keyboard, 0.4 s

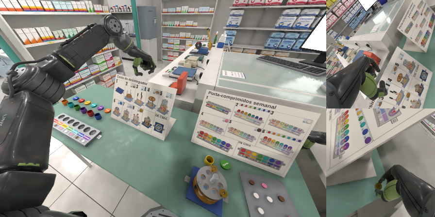R 644 509 295, 0 100 -1, -36 1 93, 9, tips 15 30 124, 15 63 125, 7 44 63, -10 42 56, -22 42 51. L -89 231 522, 0 100 0, -87 0 -49, 16, tips 17 -25 107, 17 -69 108, 7 -44 74, -10 -41 66, -21 -39 60. Base. Camera 552, 0 66 76, 100 0 0

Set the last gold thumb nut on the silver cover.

R> d12 r84 s39 q11 x9 ring 0 2 -1
